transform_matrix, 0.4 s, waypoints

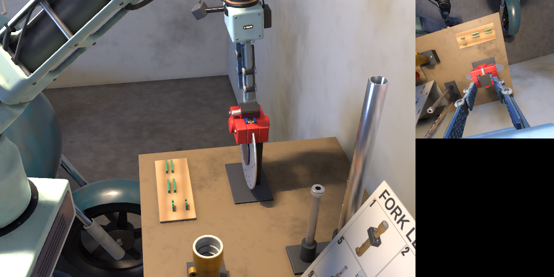R 411 -384 267, 2 -8 -100, 98 21 0, 46. Base. Camera -498 -380 810, 80 7 -60, 8 -100 -1
matrix: -0.207 0.978 0.015 0.411 0.975 0.207 -0.079 -0.384 -0.080 -0.002 -0.997 0.267; gripper: 0.046
base: 0.000 0.000 0.000

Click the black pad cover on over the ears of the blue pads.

matrix: -0.207 0.978 0.013 0.400 0.976 0.208 -0.072 -0.331 -0.073 -0.003 -0.997 0.317
